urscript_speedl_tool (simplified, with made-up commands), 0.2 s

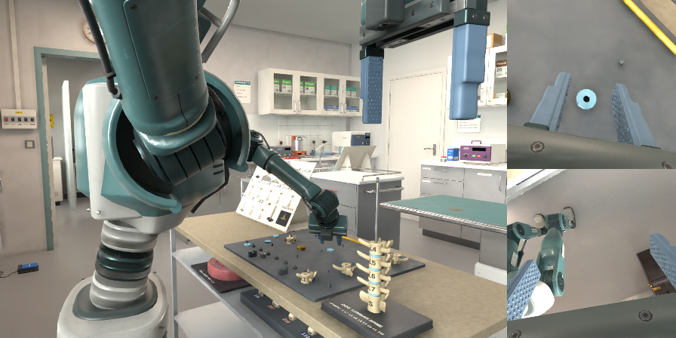R 155 -22 354, 0 100 0, 31 0 -95, 110. L 244 341 1096, 24 71 66, 94 0 -34, 42. Base. Camera 1233, 0 10 100, 100 1 0

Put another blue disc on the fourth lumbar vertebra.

right: speedl(in_tool([0.000, 0.000, 0.000, 0.00, 0.00, 0.00]), a=5)
right: rq_move(0)
left: speedl(in_tool([-0.031, -0.002, 0.034, 0.00, 0.00, 0.00]), a=5)
left: rq_move(164)
set_base([0.000, 0.000, 0.00])
